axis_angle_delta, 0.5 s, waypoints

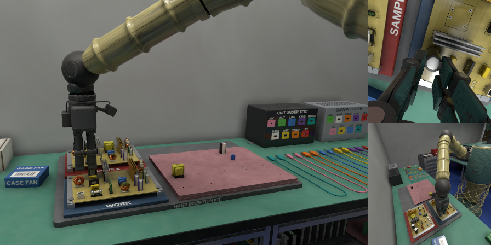R 877 41 81, 0 0 -100, -97 25 0, 20. Camera 144 251 359, 80 -56 -23, -57 -82 3

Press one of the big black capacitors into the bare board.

position: 0.0 0.0 -0.9; gripper: 0.9
